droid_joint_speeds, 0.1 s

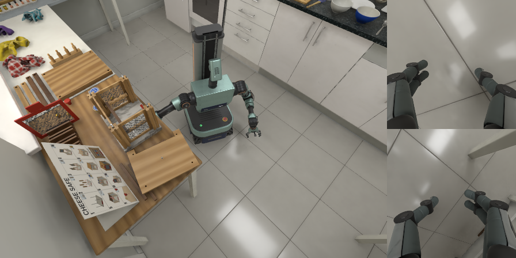R joints 3 71 127 67 -93 58, 430 -392 300, 24 -3 -97, 89 -39 24, 50, tips 0 -34 146, 12 32 147, -12 33 147. L joints -25 32 129 14 -95 95, 321 369 100, 15 22 -96, -21 -94 -25, 90, tips 0 54 145, 12 -53 147, -12 -53 147. Torso joints 14. Base. Camera 1014 -415 1734, -49 13 -86, 28 96 -2

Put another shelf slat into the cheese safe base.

[-0.01, 0.03, 0.00, 0.02, 0.03, 0.01, 0.60, 0.000, 0.000, 0.000, 0.000, 0.000, 0.000, 0.000, 0.000, 0.000, 0.00, 0.00, 0.01, 0.00, 0.00, 0.00, 0.29, 0.000, 0.000, 0.000, 0.000, 0.000, 0.000, 0.000, 0.000, 0.000, 0.000, 0.153, -0.252, 0.01]
